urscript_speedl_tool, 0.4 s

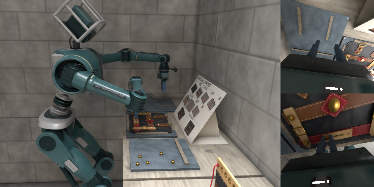R -18 511 1328, 0 100 0, 7 0 -100, 13. L 165 411 1588, 0 100 -1, 6 -1 -100, 48. Base. Camera 539, 0 27 96, 100 -2 0

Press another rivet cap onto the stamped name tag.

speedl(in_tool([0.000, 0.000, 0.001, 0.00, 0.00, 0.00]), a=5) # right
rq_move(200) # right
speedl(in_tool([0.000, 0.000, 0.000, 0.00, 0.00, 0.00]), a=5) # left
rq_move(143) # left
set_base([0.000, 0.000, 0.000])
